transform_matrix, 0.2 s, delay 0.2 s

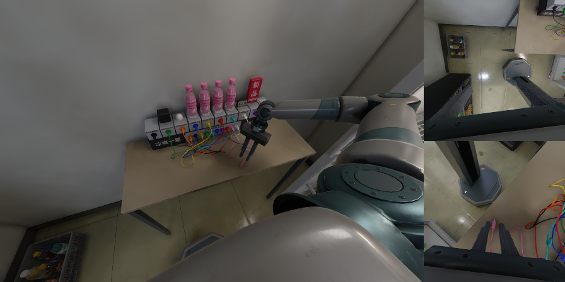R 412 -370 75, -13 30 -94, 92 40 0, 27. L 406 476 505, -12 -4 -99, 3 -100 3, 128. Base. Head -27 50. Camera 123 -35 684, 58 -29 -76, -45 -89 0
right matrix: -0.376 0.917 -0.134 0.412 0.865 0.399 0.303 -0.370 0.332 -0.002 -0.943 0.075; gripper: 0.027
left matrix: 0.993 0.026 -0.116 0.406 0.022 -0.999 -0.036 0.476 -0.117 0.033 -0.993 0.505; gripper: 0.128
base: 0.000 0.000 0.000
head: -0.465 0.867

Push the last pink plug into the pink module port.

right matrix: -0.395 0.908 -0.138 0.412 0.857 0.419 0.300 -0.371 0.330 0.000 -0.944 0.062
left matrix: 0.993 0.026 -0.117 0.406 0.022 -0.999 -0.036 0.476 -0.118 0.033 -0.992 0.505
